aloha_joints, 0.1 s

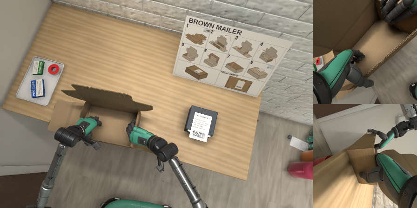R joints 59 18 -54 71 79 -43 -85, 639 43 888, 63 22 -75, -18 97 13, 5, tips 21 39 124, 21 60 124, 4 58 124, -12 57 121, -27 59 110. L joints 48 25 -23 81 35 -92 5, 582 234 882, -28 7 -96, -94 20 29, 85, tips 15 0 124, 21 -102 124, 4 -98 125, -12 -93 121, -28 -94 107. Torso joints 257. Base. Camera 504 -62 1874, 25 4 -97, 15 -99 0
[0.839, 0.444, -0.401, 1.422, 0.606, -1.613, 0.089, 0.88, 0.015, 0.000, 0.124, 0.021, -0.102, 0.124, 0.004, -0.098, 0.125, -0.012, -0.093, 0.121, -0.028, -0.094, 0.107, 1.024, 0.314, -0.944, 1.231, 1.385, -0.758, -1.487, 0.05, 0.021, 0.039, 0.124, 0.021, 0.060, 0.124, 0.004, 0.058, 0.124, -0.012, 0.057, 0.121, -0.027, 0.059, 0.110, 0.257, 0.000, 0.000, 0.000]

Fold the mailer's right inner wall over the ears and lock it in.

[0.854, 0.431, -0.413, 1.378, 0.608, -1.622, 0.080, 0.82, 0.015, -0.003, 0.124, 0.021, -0.095, 0.125, 0.003, -0.097, 0.126, -0.012, -0.094, 0.121, -0.028, -0.094, 0.108, 1.009, 0.311, -0.931, 1.221, 1.421, -0.750, -1.553, 0.00, 0.018, 0.059, 0.116, 0.021, 0.054, 0.122, 0.004, 0.055, 0.123, -0.012, 0.055, 0.120, -0.027, 0.059, 0.109, 0.257, 0.000, 0.000, 0.000]
